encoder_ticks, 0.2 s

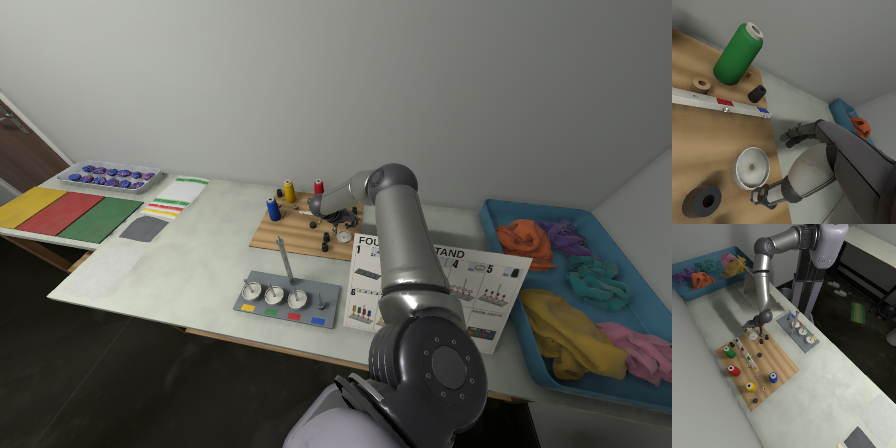R joints 105 49 25 74 84 65 -47, 466 -468 70, 0 0 -100, -26 -96 0, 68, tips 13 -1 104, 20 79 105, 5 79 105, -8 34 55. Torso joints 825. Base. Head -45 49. Camera 107 -59 715, 46 -47 -75, -71 -70 0
3248,2610,2333,2893,3004,2791,1516,68,13,-1,104,20,79,105,5,79,105,-8,34,55,825,0,0,2048,1532,2602

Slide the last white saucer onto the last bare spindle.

3234,2607,2336,2877,3005,2781,1513,68,12,-1,104,19,79,105,5,79,105,-8,34,55,825,0,0,2048,1533,2601
